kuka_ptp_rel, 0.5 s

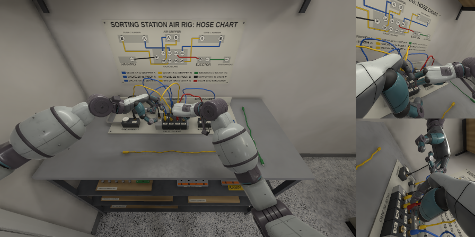R joints 29 16 -21 111 46 -65 -54, 675 -2 127, 56 14 -82, 17 95 28, 0, tips 20 49 152, 34 74 155, 8 59 152. L joints 47 56 -48 114 85 -37 36, 604 89 204, -16 -75 -65, -95 28 -9, 35, tips 23 -20 140, 23 -96 142, 9 -54 93. Torso joints 562. Base. Head 0 45. Camera 117 0 665, 71 0 -71, 0 -100 0

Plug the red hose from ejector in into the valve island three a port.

R: PTP_REL {A1 1.95, A2 -2.75, A3 -2.97, A4 1.15, A5 -18.65, A6 -3.97, A7 24.53}
L: PTP_REL {A1 3.31, A2 0.23, A3 -3.49, A4 9.03, A5 -27.93, A6 -15.79, A7 20.22}
L: GRIP(34.7)
